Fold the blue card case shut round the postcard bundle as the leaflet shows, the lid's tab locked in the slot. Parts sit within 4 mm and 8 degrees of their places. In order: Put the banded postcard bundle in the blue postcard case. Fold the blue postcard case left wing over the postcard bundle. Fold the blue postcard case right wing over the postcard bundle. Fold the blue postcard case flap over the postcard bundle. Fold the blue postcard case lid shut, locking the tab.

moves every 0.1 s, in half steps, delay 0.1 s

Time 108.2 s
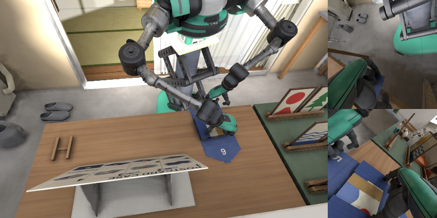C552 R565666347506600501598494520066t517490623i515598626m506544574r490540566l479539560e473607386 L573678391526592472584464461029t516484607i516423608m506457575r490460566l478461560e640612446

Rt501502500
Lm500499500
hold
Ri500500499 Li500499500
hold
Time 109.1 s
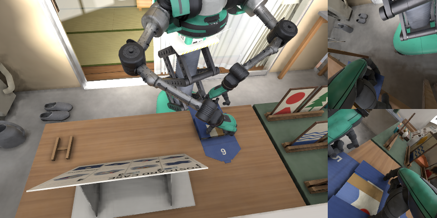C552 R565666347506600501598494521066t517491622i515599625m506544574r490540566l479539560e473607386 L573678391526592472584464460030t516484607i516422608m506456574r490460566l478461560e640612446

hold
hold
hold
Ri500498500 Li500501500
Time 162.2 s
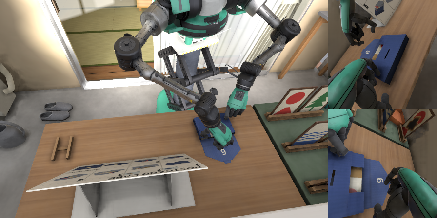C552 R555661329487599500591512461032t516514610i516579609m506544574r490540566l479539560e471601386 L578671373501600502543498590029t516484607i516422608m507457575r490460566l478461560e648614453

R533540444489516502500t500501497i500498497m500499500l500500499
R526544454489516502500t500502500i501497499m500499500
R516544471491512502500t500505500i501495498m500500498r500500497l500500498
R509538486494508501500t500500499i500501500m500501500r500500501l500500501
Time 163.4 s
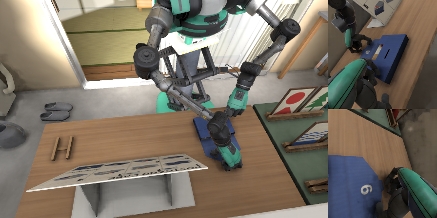C552 R563675315485599493583508445029t516516607i516577606m506544575r490540566l478539560e485607382 L578671373501600502543498590029t516484607i516422607m507457575r490460566l478461560e648614453

R495504513495498493500i499502502
R496506511
R498504508497500495500
R497504503494500489500
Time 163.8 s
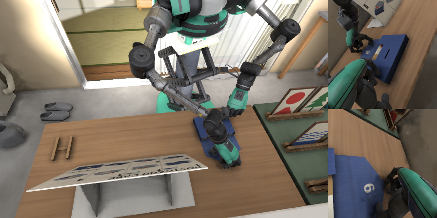C552 R563674317490599490584503445030t516516607i516579608m506544575r490540566l478539560e481607383 L578671373501600502543498590029t516484607i516422607m507457575r490460566l478461560e648614454

R497502503493500486500i500499500
R499500504492500488500
R500500502495500493500i500498499
hold
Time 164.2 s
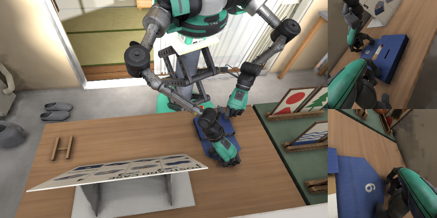C552 R562674317498599484583493445031t515516607i515580609m506544575r490540566l478539560e476608385 L578671373501600502543498590029t516484607i516422607m507457575r490460566l478461560e648614454

Ri501497498
Rt501500500i501496498
hold
hold
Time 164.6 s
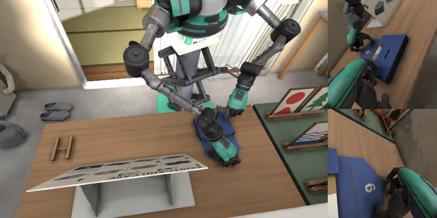C552 R562674317499599484583492445031t516516607i516580608m506544575r490540566l478539560e476608385 L578671373501600502543498590029t516484607i516422607m507457575r490460566l478461560e648614454

Ri501496499
Ri501495499
hold
hold
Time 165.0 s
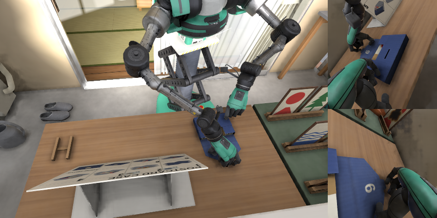C552 R562674317499599484583492445030t516516607i516579608m506544575r490540566l478539560e476608385 L578671373501600502543498590029t516484607i516422607m507457575r490460566l478461560e648614454

Ri501495498
R500504502498498498500
R499502506497498495500
R498502508495500493500
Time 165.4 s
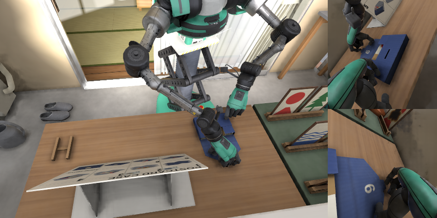C552 R562674317500599484583491445030t516516607i516578607m506544575r490540566l478539560e476608385 L578671373501600502543498590029t516484607i516422607m507457575r490460566l478461560e648614454

R498502510495500493500
R498502510498498498500
R498504510503500507500i500499500
R500506508509500514500
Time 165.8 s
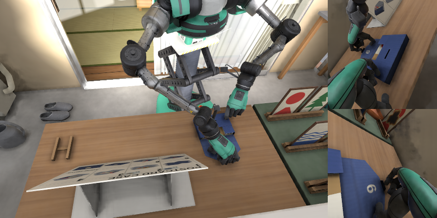C552 R562674319504598481583487446029t516516607i516575606m506544575r490540566l478539560e473608387 L578671373501600502543498590029t516484607i516422607m507457575r490460566l478461560e648614454

R501510506514500521500i500500501
R501510504515500524500i500501501e534488483
R502508502512500519500
R500506500i500502502
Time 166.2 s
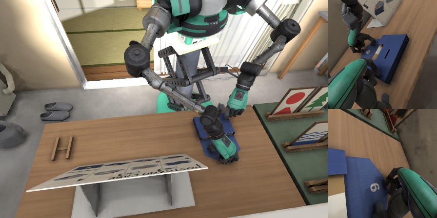C552 R562674321491599489583502445028t516516607i516575606m506544575r490540566l478539560e478607384 L578671373501600502543498590029t516484607i516422607m507457575r490460566l478461560e648614454

R499502494498500498500
R503500486495500493500i500503502
R510498482500500500500i499503501
R520500482506500509500
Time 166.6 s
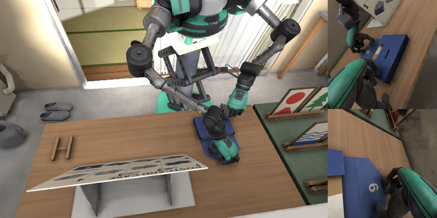C552 R562674319489599490583503445030t516516607i516577608m506544575r490540566l478539560e481607383 L578671373501600502543498590029t516484607i516422607m507457575r490460566l478461560e648614454

R529500490508500512500
R527506498506500509500
R516512501i500499500
R507514504
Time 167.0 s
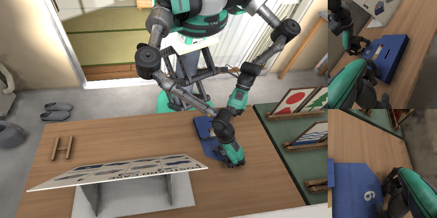C552 R567674318483598495583512445030t516516607i516578608m506544575r490540566l478539560e488607381 L578671373501600502543498590029t516484607i516422607m507457575r490460566l478461560e648614453

R502514502
hold
R500512502i500501501
Ri500502501
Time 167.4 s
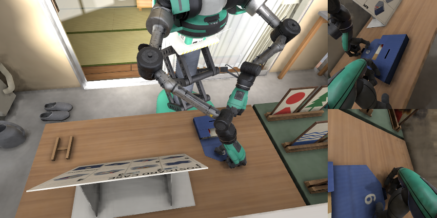C552 R568674318483598494583511445029t516516607i516576607m506544575r490540566l478539560e489607381 L578671373501600502543498590029t516484607i516422607m507457575r490460566l478461560e648614453

R499510506
R497504514
R496502520
R496502518i500501501
R496500509
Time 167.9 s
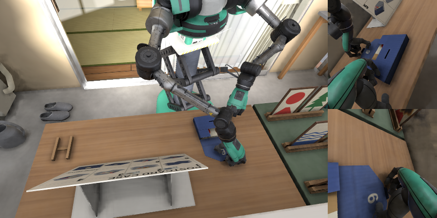C552 R567674320483598495583512445030t516516607i516578607m506544575r490540566l478539560e487607381 L578671373501600502543498590029t516484607i516422607m507457575r490460566l478461560e648614454

R499496504
R500494500
R502496492i500497500
R503504486
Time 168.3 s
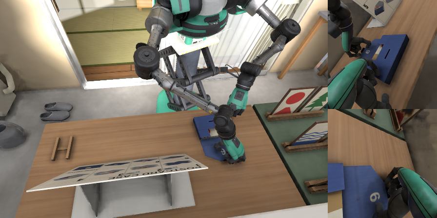C552 R567673321482598495583512445031t516516607i516580608m506544575r490540566l478539560e486607382 L578671373501600502543498590029t516484607i516422607m507457575r490460566l478461560e648614454

R502510490 L502512500
R500512498i500499499
R499508506i500500499
R498504510
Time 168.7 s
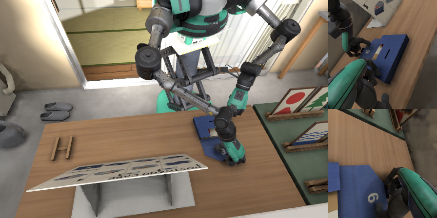C552 R567674320482598495583512445030t516516607i516578608m506544575r490540566l478539560e487607381 L578671373501600502543498590029t516484607i516422607m507457575r490460566l478461560e648614453

R498498508
R500492502504500501500
R500486498516500503500
R501482496527500506500 Li499496502
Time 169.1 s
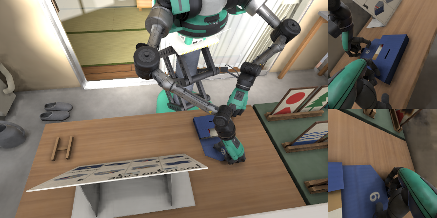C552 R567673321482598496583513445031t516516607i516580608m506544575r490540566l478539560e486607381 L578671373501600502543498590029t516484607i516423607m507457575r490460566l478461560e648614453

R503478497531500507500i501497500
R502480498531500509500
R500480498531500509500 Li499496503
R500482500527500506500i500497499
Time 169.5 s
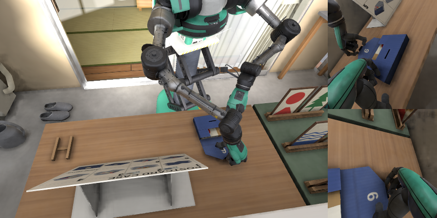C552 R567668321478596516582527450030t516516607i516579608m506544575r490540566l478539560e495605379 L578671373501600502543498590029t516484607i516422607m507457575r490460566l478461560e648614453

hold
R500500500504500501500
hold
hold
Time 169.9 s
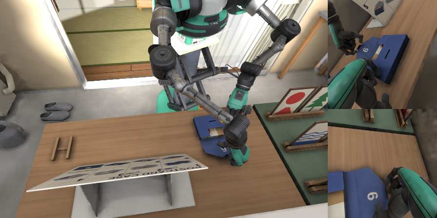C552 R567665322476593528581535453030t516516607i516577607m506544575r490540566l478539560e502604379 L578671373501600502543498590029t516484607i516422608m507457575r490460566l478461560e648614453

R497492505
R493478513e476484497
R494470519e470480498
R493470521i500498500 Li499495502
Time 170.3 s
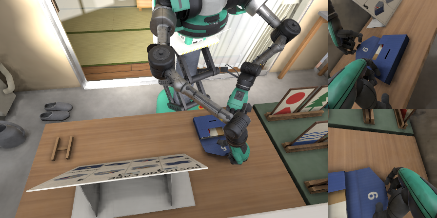C552 R566662323476593528581535453030t516516607i516578607m506544575r490540566l478539560e498602378 L578670373501600502543498590029t516484607i516422608m507457575r490460566l478461560e648614453

R497482514
hold
Ri500499501
R500504500
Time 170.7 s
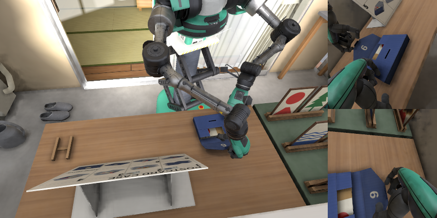C552 R566658326476593528581535453029t516516607i516577607m506544575r490540566l478539560e496601378 L578671373501600502543498590029t516484607i516422607m507457575r490460566l478461560e648614454

R500506500
R502524490
R504544480
R503564476
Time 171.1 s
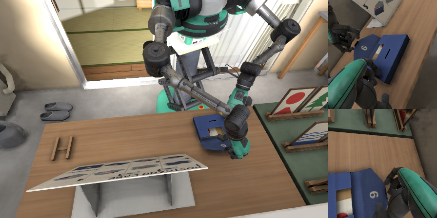C552 R566659325476593528581535453030t516516607i516578608m506544575r490540566l478539560e497601378 L578671373501600502543498590029t516484607i516422607m507457575r490460566l478461560e648614454

R499572477
R499552485
Ri500498499
hold
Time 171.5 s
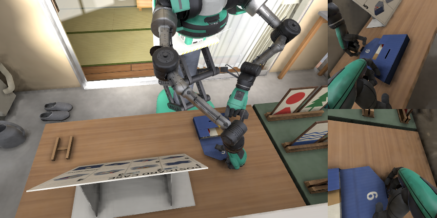C552 R566671320476593528581535454030t516516607i516578608m506544575r490540566l478539560e504606379 L578671373501600502543498590029t516484607i516422607m507457575r490460566l478461560e648614454

hold
R498504498
Ri500499500
R499504496
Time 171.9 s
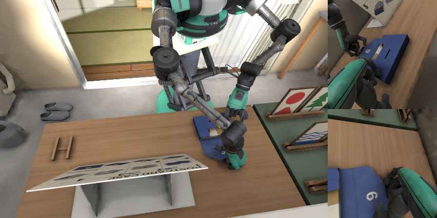C552 R566671320476593528581535453029t516516607i516577607m506544575r490540566l478539560e504606379 L578671373501600502543498590029t516484607i516422607m507457575r490460566l478461560e648614454

R500504490
R500502490i500501500
Li499496503
hold
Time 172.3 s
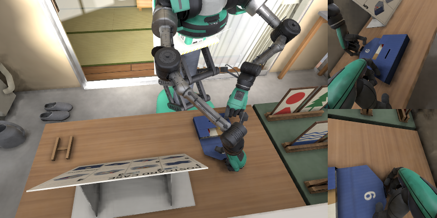C552 R566671319476593528581535453030t516516607i516577607m506544575r490540566l478539560e505606379 L578671373501600502543498590029t516484607i516422607m507457575r490460566l478461560e648614453

R500504498
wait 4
R500502498
hold
Li499496502
R500504498
hold
R500504498498500500500
R500508500486502497500
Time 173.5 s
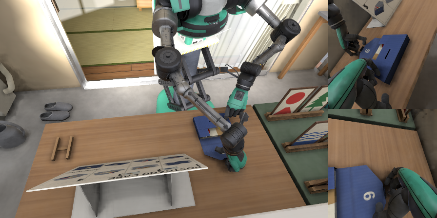C552 R566671318476593528581535453030t516516607i516577607m506544575r490540566l478539560e506606379 L578671373501600502543498590029t516484607i516422608m507457575r490460566l478461560e648614453

R499514504475504495500
R496516507469502493500
R498514508471500494500e441494506
R500508508482500496500
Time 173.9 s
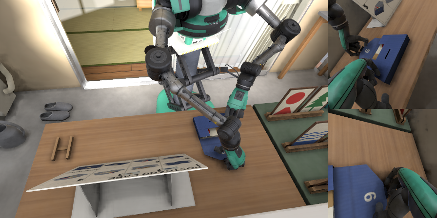C552 R566673319479597510581523447030t516516607i516577607m506544575r490540566l478539560e493606380 L578671373501600502543498590029t516484607i516422607m507457575r490460566l478461560e648614454

R500504508496500499500
R499496506514500503500
R498484502525500505500
R500476502531500507500
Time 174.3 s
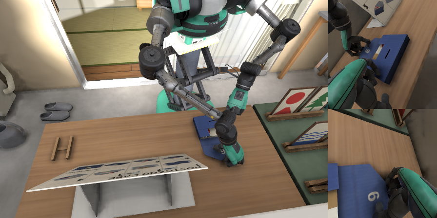C552 R565673321479597512581524447030t516516607i516578607m506544575r490540566l478539560e494605380 L578671373501600502543498590029t516484607i516422607m507457575r490460566l478461560e648614454

R499472506531500507500
R499470512522500505500
R499472514512500503500
R498486510
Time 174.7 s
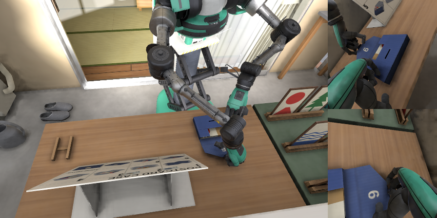C552 R565666323476593529580536452030t516516607i516578607m506544575r490540566l478539560e499603379 L578671373501600502543498590029t516484607i516422607m507457575r490460566l478461560e648614454

R500498502
hold
hold
R496488509498500500500i500500501
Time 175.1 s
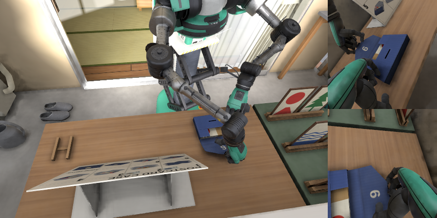C552 R565665324475592530580537453030t516516607i516578607m506544575r490540566l478539560e499603379 L578671373501600502543498590029t516484607i516422607m507457575r490460566l478461560e648614454

R491474523496500499500
R489466530
R492466537498500500500
R492468545492500498500i500499499
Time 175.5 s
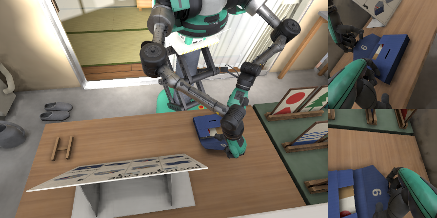C552 R564659329476593528580535452030t516516607i516579608m506544575r490540566l478539560e490601379 L578671373501600502543498590029t516484607i516422607m507457575r490460566l478461560e648614454

R490472557484502497500e432482514
R487482563480502496500i500499499e431484518 Li499496503
R487492563482500496500i500499500e436486521
R489506563484498497500
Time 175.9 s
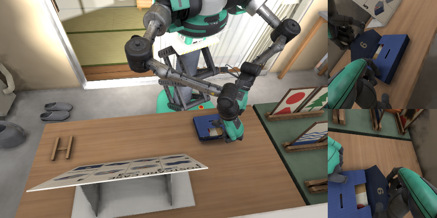C552 R562653339478596518580529448030t516516607i516578607m506544575r490540566l478539560e479598382 L578671373501600502543498590029t516484607i516422607m507457575r490460566l478461560e648614454

R487516561486498497500
R479520553495496495500i500499500 L502512502
R469518540501496494500 L501510504
R471524529503494495500
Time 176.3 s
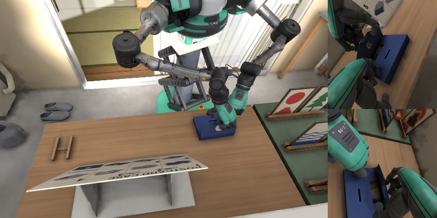C552 R558656353481598509582521447030t516516607i516578608m506544575r490540566l478539560e465597389 L578670373501600502543498590030t516484607i516421608m507457575r490460566l478461560e649614454

R479532522503492495500 L501510504
R487534514503494497500 L501512504
R491532506501496496500 L499512504i499499501
R494526501 L499512504
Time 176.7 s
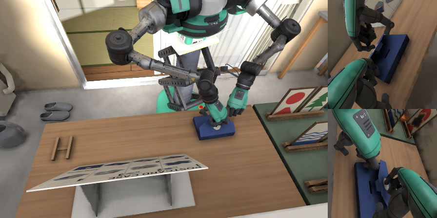C552 R554661357484598509585518451029t516516607i516577607m506544575r490540566l478539560e461598391 L578670374501600502543498590030t516484607i515420608m507457575r490460566l478461560e649614454

R498520500500498500500
R500512498 Li500500501
Ri500501500 Li500501501
hold
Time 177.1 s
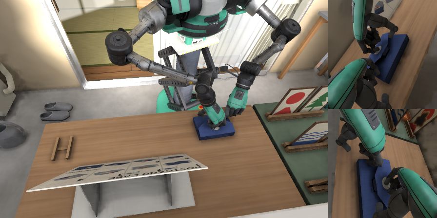C552 R553664357485598509586518452029t516516607i516576607m506544575r490540566l478539560e461599392 L578670374501600502543498590030t516484607i516420608m507457575r490460566l478461560e649614454

Li500502501
Ri500502501
hold
Ri499502501 Li500501501
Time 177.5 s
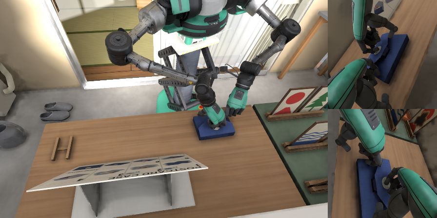C552 R553664357485598509586518452029t516516607i516577607m506544575r490540566l478539560e461599392 L578670374501600502543498590029t516484607i516422608m507457575r490460566l478461560e649614454

hold
hold
R500504500
Li500500501
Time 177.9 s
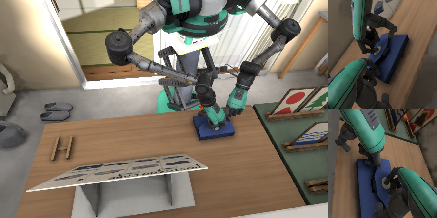C552 R553664357485598509586518452030t516516607i516578608m506544575r490540566l478539560e461599392 L578670374501600502543498590029t516484607i516422608m507457575r490460566l478461560e649614454

R500508502
R501512504
R501514504
R501512504
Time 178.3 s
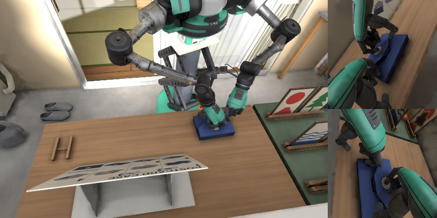C552 R553665357485598509586518451030t516516607i516578608m506544575r490540566l478539560e461599392 L578671374501600502543498590029t516484607i516423607m507457575r490460566l478461560e649614454

R500508502
hold
Ri500499500
Li499499501
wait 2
L502510498
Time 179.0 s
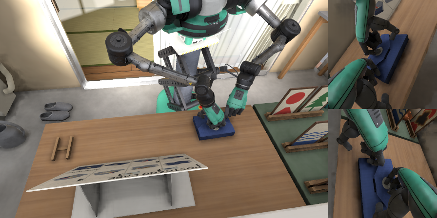C552 R553666358485598509586518452030t516516607i516578608m506544575r490540566l478539560e461599392 L578671374501600502543498590029t516484607i516422607m507457575r490460566l478461560e649614454

hold
L502508498
L503508497
hold
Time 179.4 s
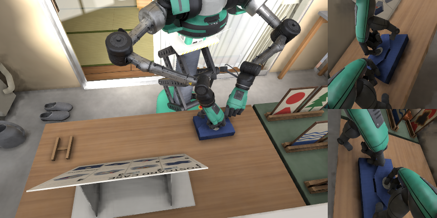C552 R553666358485598509586518452030t516516607i516578608m506544575r490540566l478539560e461599392 L578671374501600502543498590029t516484607i516423607m507457575r490460566l478461560e649614454

hold
Li499498501
hold
Li499497502
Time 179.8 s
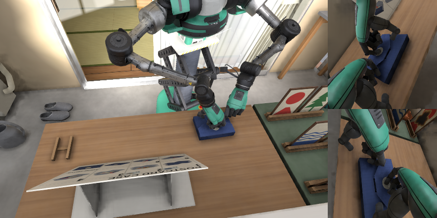C552 R553666358485598509586518452030t516516607i516578608m506544575r490540566l478539560e461599392 L578671373501600502543497590029t516484607i516423607m507457575r490460566l478461560e648614453

hold
L502508498
R500506498 Li499497502
R500510498i500500499
